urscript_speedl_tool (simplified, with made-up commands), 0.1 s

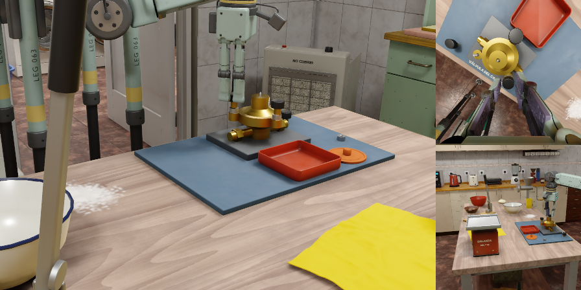R 35 258 946, -1 100 0, -28 0 -96, 28. Camera 371, 1 36 93, 100 -2 0

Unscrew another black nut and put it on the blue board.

speedl(in_tool([0.000, 0.000, 0.000, 0.00, 0.00, 1.98]), a=5)
rq_move(195)
